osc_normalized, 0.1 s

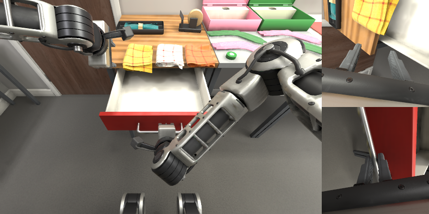R 361 -15 712, 75 2 -66, 66 1 75, 12. L 548 165 903, 71 1 -71, -71 -1 -71, 56. Base. Head 0 52. Camera 115 0 1172, 62 0 -79, 0 -100 0

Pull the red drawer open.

[-0.014, 0.000, 0.003, 0.000, 0.000, 0.000, 0.89, 0.000, 0.000, 0.000, 0.000, 0.000, 0.000, -0.02, 0.000, 0.000, 0.000, 0.000, 0.000]
